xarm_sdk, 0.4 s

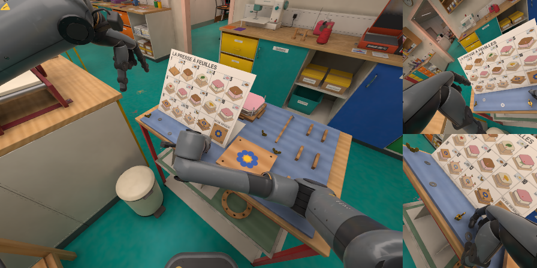R 496 8 11, 1 0 -100, 95 -33 1, 17, tips 17 23 107, 26 70 109, 6 44 75, -13 40 67. L 557 192 312, 0 0 -100, -98 19 0, 71, tips 17 13 122, 29 -106 123, 6 -44 75, -13 -40 67. Base. Head 0 47. Camera 129 -1 521, 68 -1 -73, -1 -100 0
right.set_servo_cartesian([495.9, 7.6, 10.6, 179.5, 0.0, 70.9])
right.set_gripper_position(154)
right.move_thumb(17.1, 22.8, 107.2)
right.move_index(26.0, 69.6, 108.6)
right.move_middle(5.6, 43.7, 74.7)
right.move_ring(-13.1, 40.1, 66.8)
left.set_servo_cartesian([556.6, 192.1, 312.1, -179.9, 0.3, -101.0])
left.set_gripper_position(631)
left.move_thumb(16.9, 13.1, 121.8)
left.move_index(29.0, -105.6, 123.5)
left.move_middle(5.6, -43.7, 75.3)
left.move_ring(-13.1, -39.9, 67.2)
base.move(0.0, 0.0, 0.0)
head.move(-0.5, 46.9)

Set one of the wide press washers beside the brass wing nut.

right.set_servo_cartesian([493.9, 7.6, 8.4, 179.7, 0.1, 71.0])
right.set_gripper_position(88)
right.move_thumb(17.1, 27.8, 107.1)
right.move_index(25.1, 64.7, 108.6)
right.move_middle(5.6, 43.7, 74.8)
right.move_ring(-13.2, 40.1, 66.9)
left.set_servo_cartesian([557.2, 192.1, 311.7, -180.0, 0.3, -101.0])
left.set_gripper_position(629)
left.move_thumb(17.3, 12.8, 121.5)
left.move_index(29.3, -105.0, 123.3)
left.move_middle(5.6, -44.0, 75.8)
left.move_ring(-13.6, -39.9, 67.1)
head.move(-0.3, 46.9)
